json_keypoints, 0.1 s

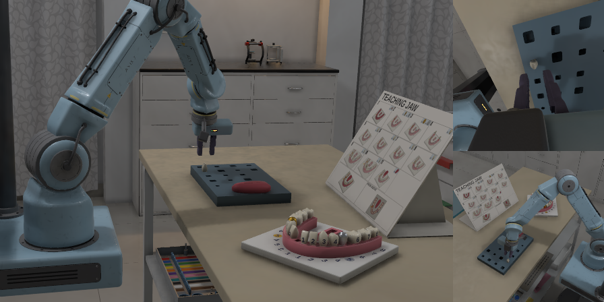R 447 318 88, 2 23 -97, 100 -1 2, 22. Base. Camera 41 -1372 494, 26 94 -23, 96 -26 3
{"arm": {"points": [444.6, 289.9, 204.7, 425.6, 317.8, 87.7, 467.9, 317.4, 88.4]}, "base": [0.0, 0.0, 0.000]}

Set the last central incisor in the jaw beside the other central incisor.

{"arm": {"points": [447.1, 316.8, 214.2, 425.8, 323.4, 94.4, 468.1, 323.4, 94.3]}}
